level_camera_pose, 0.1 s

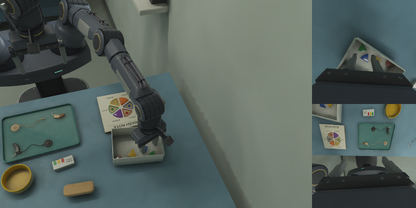R -272 597 526, 0 100 0, -90 0 -44, 110. L 67 834 384, 7 99 -9, -80 0 -60, 43. Camera 888, 9 82 56, 99 -11 0
R432649381500600500410500456110 L517708346507599491420500440043

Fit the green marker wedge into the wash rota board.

L517709346508599491421500439043
